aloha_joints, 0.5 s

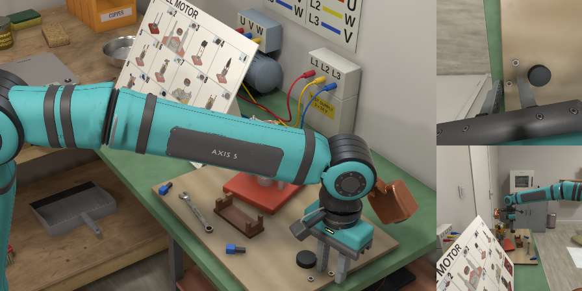R joints 25 10 94 0 76 -47, 687 -289 26, 0 0 -100, -38 92 0, 29. Camera 175 -961 853, 33 76 -56, 92 -40 0
[0.433, 0.167, 1.642, -0.001, 1.334, -0.823, 0.26]

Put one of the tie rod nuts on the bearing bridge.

[0.432, 0.164, 1.646, 0.000, 1.325, -0.822, 0.00]
